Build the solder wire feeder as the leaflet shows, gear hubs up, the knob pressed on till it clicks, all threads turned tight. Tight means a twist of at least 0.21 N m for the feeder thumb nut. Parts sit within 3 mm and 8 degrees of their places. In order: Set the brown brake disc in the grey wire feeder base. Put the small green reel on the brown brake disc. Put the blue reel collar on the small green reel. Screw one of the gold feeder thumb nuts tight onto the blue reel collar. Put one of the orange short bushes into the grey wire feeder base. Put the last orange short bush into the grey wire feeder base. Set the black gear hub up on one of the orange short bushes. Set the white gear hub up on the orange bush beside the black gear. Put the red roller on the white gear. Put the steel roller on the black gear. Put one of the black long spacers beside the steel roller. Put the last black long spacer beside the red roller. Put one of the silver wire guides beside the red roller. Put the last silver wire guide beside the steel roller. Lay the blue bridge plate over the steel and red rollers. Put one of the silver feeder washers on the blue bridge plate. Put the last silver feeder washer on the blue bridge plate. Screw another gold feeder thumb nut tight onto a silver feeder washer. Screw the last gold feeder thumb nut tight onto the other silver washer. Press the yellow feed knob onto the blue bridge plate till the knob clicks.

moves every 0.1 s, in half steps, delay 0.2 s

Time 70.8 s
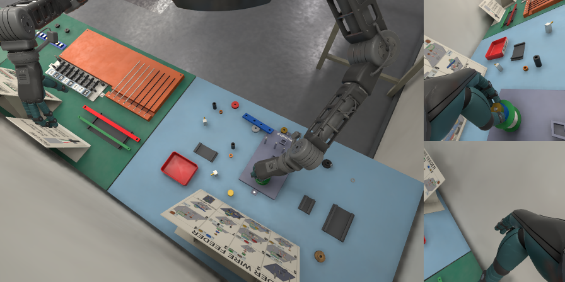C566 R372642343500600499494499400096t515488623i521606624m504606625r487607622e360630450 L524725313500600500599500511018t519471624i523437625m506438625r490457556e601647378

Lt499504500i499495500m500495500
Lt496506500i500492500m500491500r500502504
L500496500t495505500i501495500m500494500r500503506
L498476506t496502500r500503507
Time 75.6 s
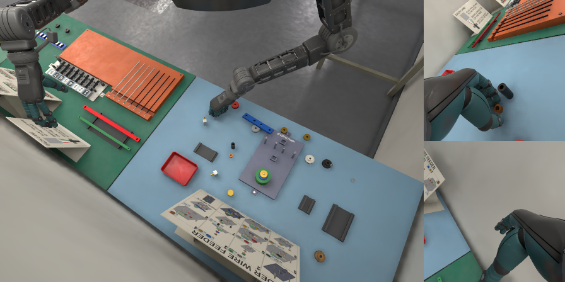C566 R372642343500600499494499400096t515488623i521606624m504606625r487607622e360630450 L484742392500600500596500530024t515473624i524433625m506434625r490460566e592669418

hold
Lt500495500i499505500m500504500
hold
Li500505500m500504500
Lt500496500i500505500m500505500
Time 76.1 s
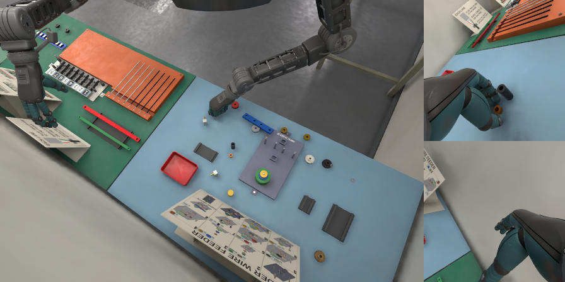C566 R372642343500600499494499400096t515488623i521606624m504606625r487607622e360630450 L483742392500600500596500530018t515469624i524437625m506437625r490460566e591669419

Lt500496500i500505500
Lt500496500i500506500m500505500
Lt500501500i500501500m500505500
Lm500505500
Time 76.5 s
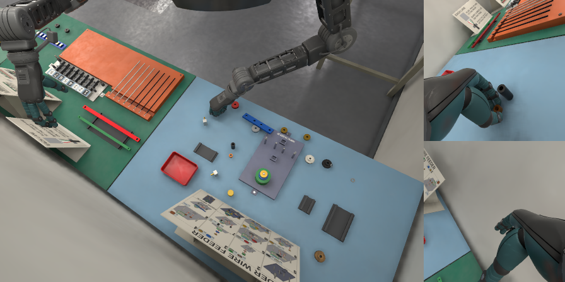C566 R372642343500600499494499400096t515488623i521606624m504606625r487607622e360630450 L483742392500600500596500530010t515467625i524441626m506442625r490460566e591669418

Lt501497499i499503499m500500499
Lt501491498i499506499m500500499r500500499
Lt501487497i499508498m500501499r500500497
Lm500503499
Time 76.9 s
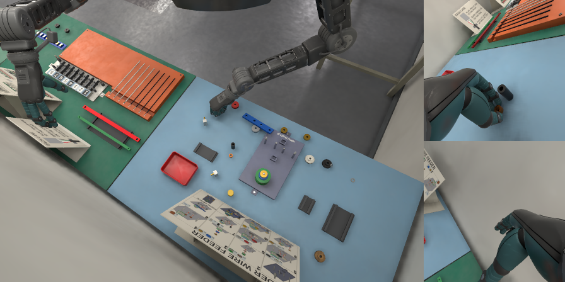C566 R372642343500600499494499400096t515488623i521606624m504606625r487607622e360630450 L483742392500600500596500530009t515467624i524442626m506445625r490460566e591669418

L500498500t502489497i498508497m500504498r500500497
L500478502t503489497i498509497r500500497
L502454498t503491497i498508497m500502499
L519434483500504500500t503493498m500501500r500500497
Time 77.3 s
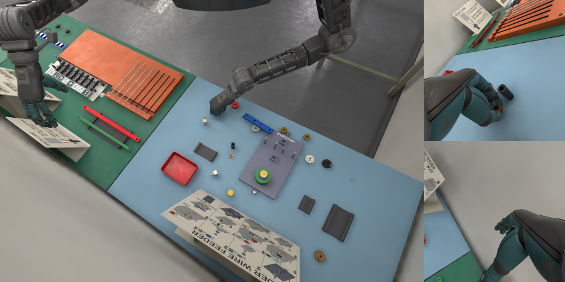C566 R372642343500600499494499400096t515488623i521606624m504606625r487607622e360630450 L483741392500600500596500530006t513465624i524442626m506446624r490460562e592669418

L540428466500508500500
L563438447500510500500t503492498r500499497
L577456436500510500500t503490497
L586470428500510500500t503489497i498509497m500502499r500499498
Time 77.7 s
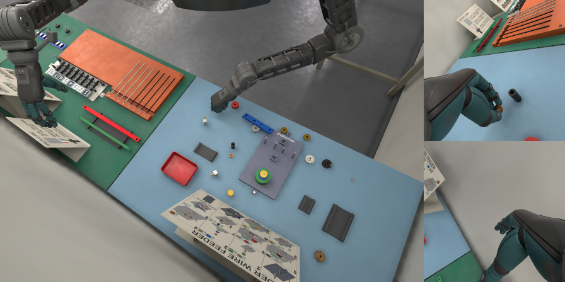C566 R372642343500600499494499400096t515488623i521606624m504606625r487607622e360630450 L490727386500600500597500525006t514465624i524442626m506446624r490459558e600663413

L586476424500510500500t503492498i498507498m500500499r500499499
L586478424502512500500r500499499
L586478426502512500500
L588478426500510500500i499508497m500501500r500499500
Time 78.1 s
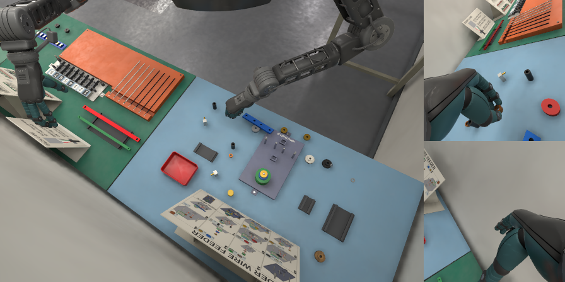C566 R372642343500600499494499400096t515488623i521606624m504606625r487607622e360630450 L507722372500600500598500518006t514465624i524441626m506446624r490458556e613650403

L588482426500510498500
L588486426500510500500
L586490428502510500500
L577500438502510500500
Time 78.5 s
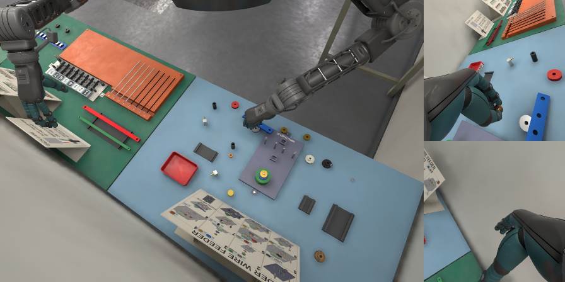C566 R372642343500600499494499400096t515488623i521606624m504606625r487607622e360630450 L525718356500600500599500511006t514465624i525442626m506446624r490457556e622636398

L563512447500508500500
L540524464500506500500
L523528481500504500500
L508520492
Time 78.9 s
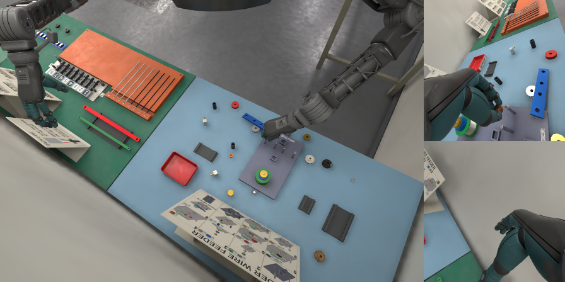C566 R372642343500600499494499400096t515488623i521606624m504606625r487607622e360630450 L537719346500600500600500505006t514465624i525442626m506446624r490457556e623633396

hold
hold
hold
hold
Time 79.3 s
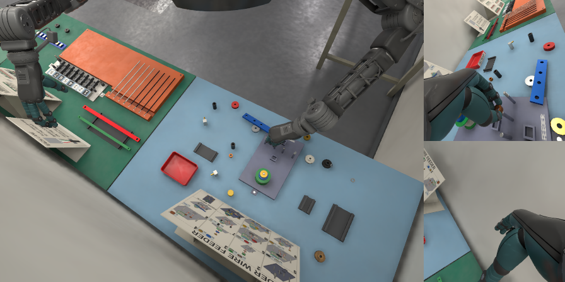C566 R372642343500600499494499400096t515488623i521606624m504606625r487607622e360630450 L539722344500600500600500504006t514465624i525442626m506446624r490457556e623634396

L504504498506500500500
L508508496512500505500
L506510494
L502512498504502502500
L498512502
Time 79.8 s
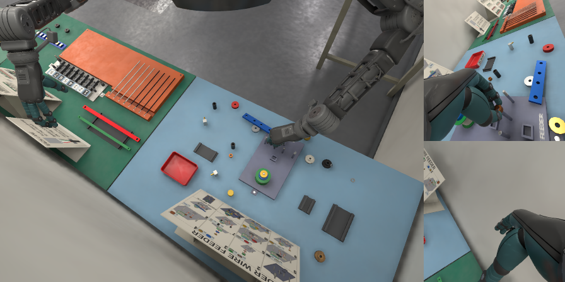C566 R372642343500600499494499400096t515488623i521606624m504606625r487607622e360630450 L540724344498600505600502504006t514465624i525442626m506446624r490457556e622635395

L500512500
L500512500
L500514500
L500514502
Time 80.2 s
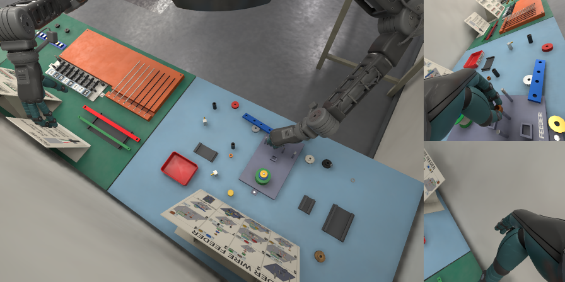C566 R372642343500600499494499400096t515488623i521606624m504606625r487607622e360630450 L540726344498600506600502503006t514465624i525442626m506446624r490457556e621636395

L500512500
L500512500
L500512500
L502512500
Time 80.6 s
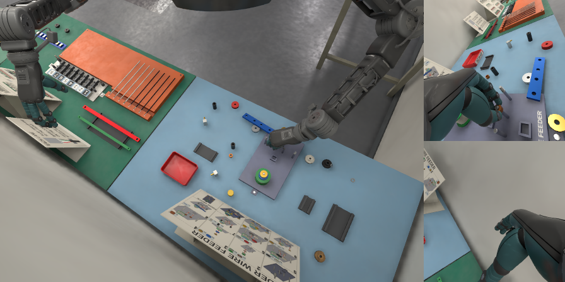C566 R372642343500600499494499400096t515488623i521606624m504606625r487607622e360630450 L540729344498600506600502503006t514465624i525442626m506446624r490457556e620638395

L502512500t503492498i498509497m500500501
L500512500
L500512500
L500512500
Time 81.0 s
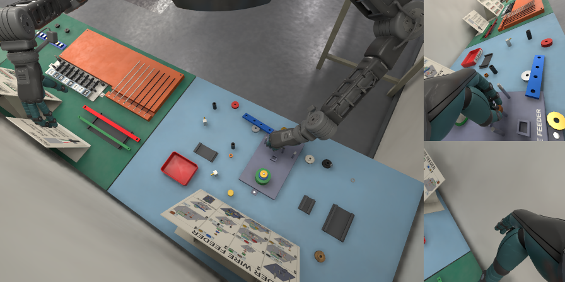C566 R372642343500600499494499400096t515488623i521606624m504606625r487607622e360630450 L540731344498600506600502503006t514465624i525442626m506446625r490457556e619639395

L500512500
L500514502
L500514502
L500512500
